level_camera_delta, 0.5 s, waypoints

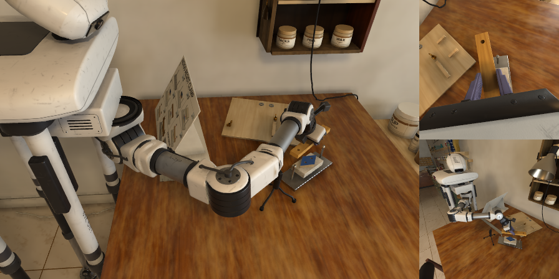R 359 681 811, 43 80 42, 69 1 -72, 31. Base. Camera 1616, 0 65 76, 100 0 0

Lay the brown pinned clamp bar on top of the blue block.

R498526471500511500469 B499500500
